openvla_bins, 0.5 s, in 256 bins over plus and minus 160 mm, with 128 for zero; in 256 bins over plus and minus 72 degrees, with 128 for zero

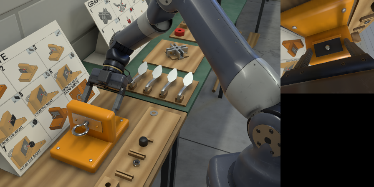R -129 49 920, -33 92 -22, 91 24 -34, 95. Base. Camera 666, -1 -80 -59

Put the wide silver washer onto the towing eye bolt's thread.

173 114 139 152 134 119 129 128 128 128
